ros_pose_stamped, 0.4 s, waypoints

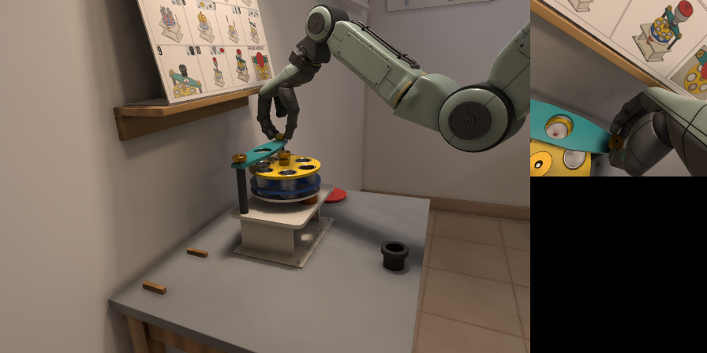R 604 -387 223, 0 -1 -100, 85 -53 0, 22, tips 14 34 147, 31 74 149, 8 76 149, -14 52 68. Camera 500 439 397, 17 -93 -32, -99 -15 -6
pose: {position: {x: 0.6040, y: -0.3872, z: 0.2234}, orientation: {x: 0.873, y: 0.487, z: -0.002, w: 0.002}}
gripper: {position: 0.0220}
thumb: {thumb_x: 0.0142, thumb_y: 0.0341, thumb_z: 0.1474}
index: {index_x: 0.0311, index_y: 0.0741, index_z: 0.1489}
middle: {middle_x: 0.0081, middle_y: 0.0763, middle_z: 0.1489}
ring: {ring_x: -0.0142, ring_y: 0.0520, ring_z: 0.0678}

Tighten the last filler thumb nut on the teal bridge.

pose: {position: {x: 0.6025, y: -0.3889, z: 0.2232}, orientation: {x: 0.820, y: 0.572, z: 0.001, w: 0.001}}
gripper: {position: 0.0057}
thumb: {thumb_x: 0.0202, thumb_y: 0.0414, thumb_z: 0.1470}
index: {index_x: 0.0300, index_y: 0.0733, index_z: 0.1490}
middle: {middle_x: 0.0081, middle_y: 0.0744, middle_z: 0.1485}
ring: {ring_x: -0.0137, ring_y: 0.0490, ring_z: 0.0736}
